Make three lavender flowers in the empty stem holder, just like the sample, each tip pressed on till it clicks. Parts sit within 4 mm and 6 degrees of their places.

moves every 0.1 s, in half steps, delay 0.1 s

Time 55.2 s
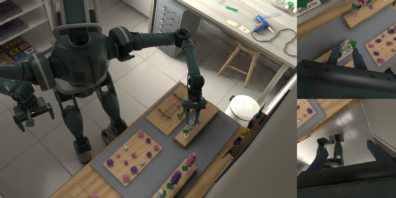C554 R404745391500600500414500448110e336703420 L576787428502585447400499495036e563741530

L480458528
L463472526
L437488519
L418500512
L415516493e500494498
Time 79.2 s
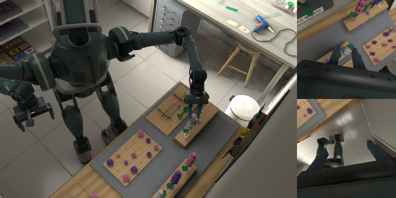C554 R404745391500600500414500448110e336703420 L577779426502585447400500495031e563737529

hold
L500496502
L499494506
hold
L500498502
L500500500500500500497
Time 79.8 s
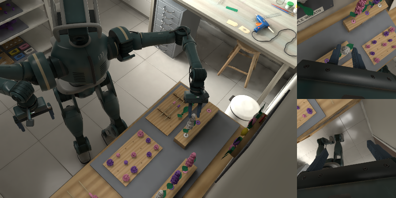C554 R404745391500600500414500448110e336703420 L576778427502585447400500495031e563737529

L500500500500500500496
L500500500500500500497
hold
L500500500500500500497
hold
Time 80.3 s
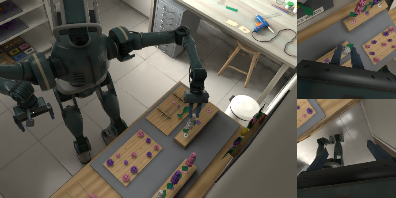C554 R404745391500600500414500448110e336703420 L576778427502585447400500495022e563737529

L500500500500500500497
hold
L500500500500500500497
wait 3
L495502495500500500496
L492506492500500500509
L494506492
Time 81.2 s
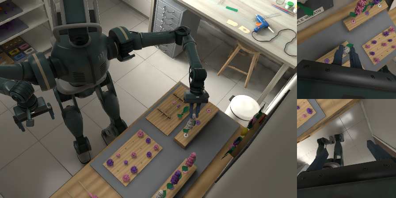C554 R404745391500600500414500448110e336703420 L576778426502584447400500495019e563737529

hold
L512504501
L520504503
L516504502
L506504500
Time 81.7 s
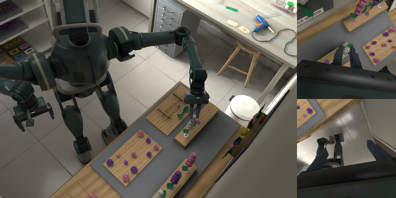C554 R404745391500600500414500448110e336703420 L578778426502584446400500495019e563737528

L494504499
L486504498
L489504501
L498504501500500502512
hold
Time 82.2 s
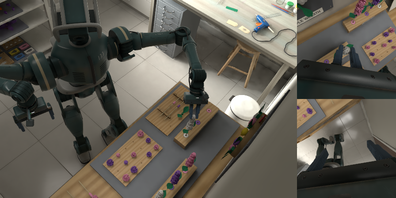C554 R404745391500600500414500448110e336703420 L576778426503584446400500495019e563738528

hold
hold
hold
hold
hold
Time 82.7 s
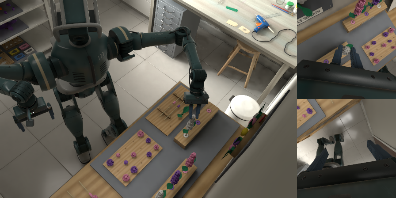C554 R404745391500600500414500448110e336703420 L576779426502584446400499495031e563738528

hold
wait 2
L499492506
L498482514
L500468525
L500460533502500499500
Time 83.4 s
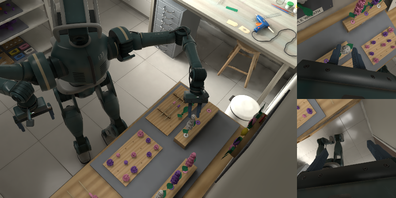C554 R404745391500600500414500448110e336703420 L576777427502584446400499495031e563738530

L497470534507504498500
L496488532511506497494
L494512531516510496500
L492532531520514493500
L492544533527516492500
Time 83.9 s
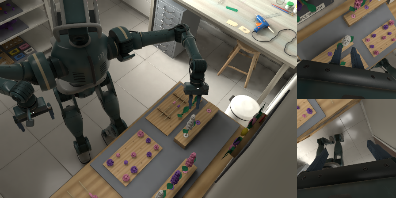C554 R404745391500600500414500448110e336703420 L575772436502588453400502500025e562737534

L491546535529518491500
L491546537530518489500
L492546539530518489500
L492548539532518489500
L493548537529518491500e502492486
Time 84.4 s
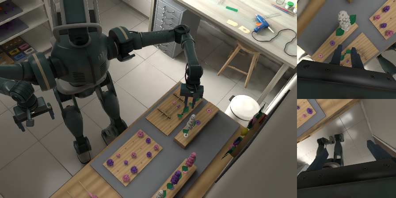C554 R404745391500600500414500448110e336703420 L573785447505598479403510520025e562738532

L493546537529518491500e502492486
L491544537530518489500e503504488
L491548537530518489500e503508486
L493546535530518489500e503502480
L493544537530516489500
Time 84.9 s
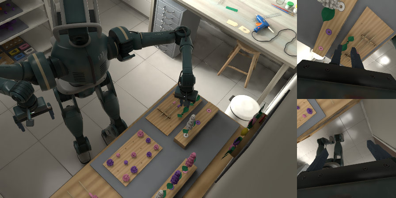C554 R404745391500600500414500448110e336703420 L570798458514599506409510540025e563738528

L491544537529518491500
L491546537529518491500
L493546537530518489500
L493546537530518489500
L492544533529516491500
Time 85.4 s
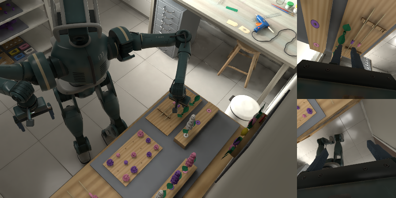C554 R404745391500600500414500448110e336703420 L568811468527592529418506557025e564740522

L492538531525514492500
L494530525520512493500
L496522517514508495500
L498514510509506498500
hold
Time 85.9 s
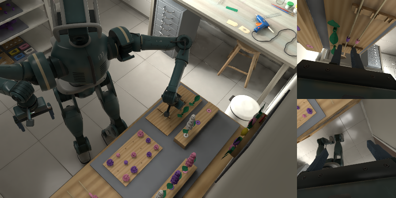C554 R404745391500600500414500448110e336703420 L566819475536583542425499567025e564743517

hold
L500500500
hold
L500502500
L502508500
L503516503
L506530508
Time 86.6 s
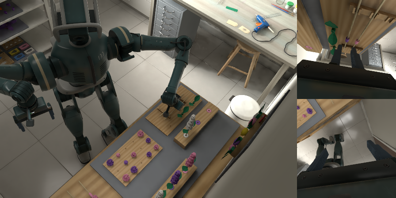C554 R404745391500600500414500448110e336703420 L567821476537582543426498567025e564743517

L508542510
L511544515
L513540516
L511530513
L508518508
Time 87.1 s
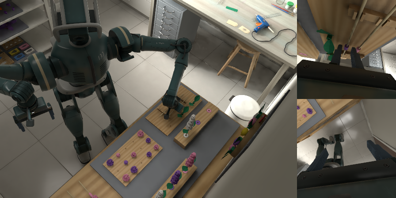C554 R404745391500600500414500448110e336703420 L569831479537582543426498567025e564747517

L505508505
hold
hold
L500498498498500500484
hold
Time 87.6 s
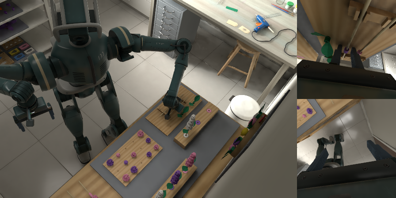C554 R404745391500600500414500448110e336703420 L570833480537582543426498567025e564747518

L500500500
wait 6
L498502500
hold
hold
L500492502
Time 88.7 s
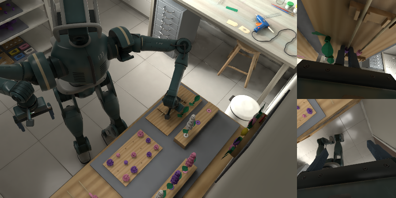C554 R404745391500600500414500448110e336703420 L570833480537583542426499567011e564747518

L500480502
Re500500500 L500460500500498502500e499480512
L500446498496496501500
L503448495489496503500
L504460493484494506500
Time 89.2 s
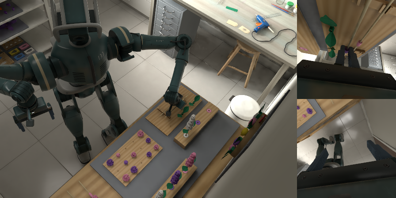C554 R404745391500600500414500448110e336703420 L570822479535585539425500566011e564743524

L505470489477490509500
L507474487473488510500
L507474487471488509500
L508476485468488511500
L508476484468486511500
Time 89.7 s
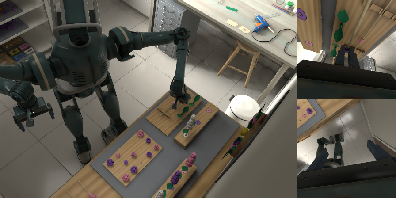C554 R404745391500600500414500448110e336703420 L572815476523595519418509556011e561743537

L508474485468486511500
L508474485468488511500
L508476485468488511500
L508478485468486511500
L508478484468486511500
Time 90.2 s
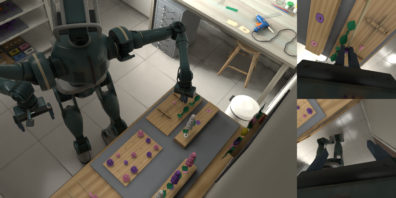C554 R404745391500600500414500448110e336703420 L574808471512599492410515541011e557745549

L510480484468488511500
L510482486468488511500
L508486485468488511500
L508486484468488511500
L510488486468488511500
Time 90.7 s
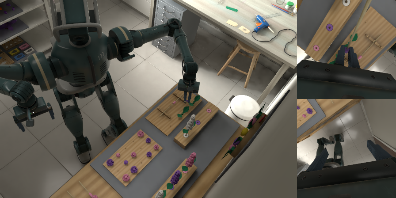C554 R404745391500600500414500448110e336703420 L576803467505593464404515525011e553747558

L510490486468488511500
L508492485468486511500
L508492484468486511500
L510490484468488511500e482516520
L510490486468488511500
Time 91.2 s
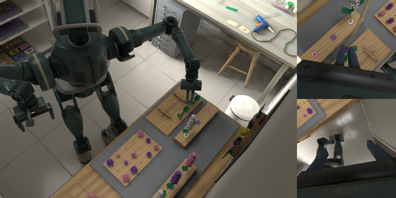C554 R404745391500600500414500448110e336703420 L579800463502579439401509509011e548750564

L510490486466488510500
L510492486468488511500
L509492488473490510500
L507494489478492507500
L506496493484494504500
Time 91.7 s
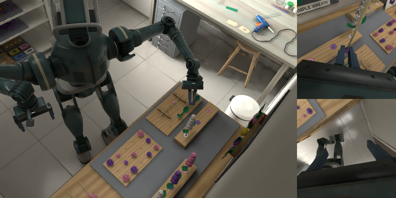C554 R404745391500600500414500448110e336703420 L581798459504560420400501496011e545753568

L503496497491496502500
hold
hold
L506500491
L517500482
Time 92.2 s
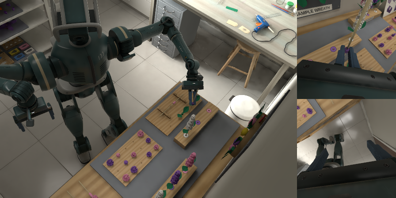C554 R404745391500600500414500448110e336703420 L582798458505557418400500494011e545753567

L536500466
L549500455
L549502455
L542510463
L526518478
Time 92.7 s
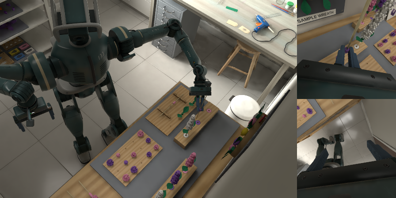C554 R404745391500600500414500448110e336703420 L594799448504557418400500495011e555747554

L512526493
L503528503498498500500
L501530504
L500536502
L500540500
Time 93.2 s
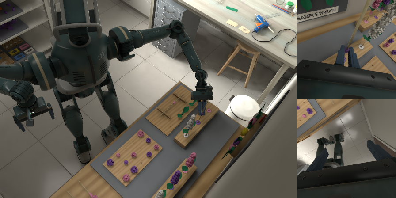C554 R404745391500600500414500448110e336703420 L595807447505557418400500494011e556746551

L500536500500500502500
L498528500
L498514500
L500504500500500500514
hold
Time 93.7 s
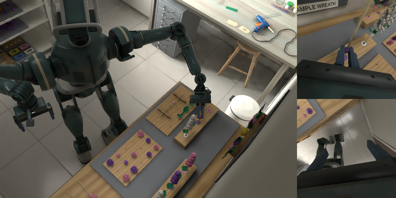C554 R404745391500600500414500448110e336703420 L595813447505556418400499493015e558746548

hold
hold
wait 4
L500498500
hold
hold
